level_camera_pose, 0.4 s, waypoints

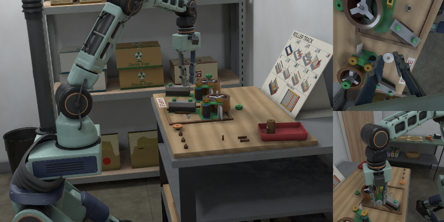R 61 487 1898, 0 100 0, -80 0 -60, 28. Base. Camera 614, -2 31 95, 100 5 0
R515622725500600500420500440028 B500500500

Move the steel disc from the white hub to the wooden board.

R512640728500600500420500440021
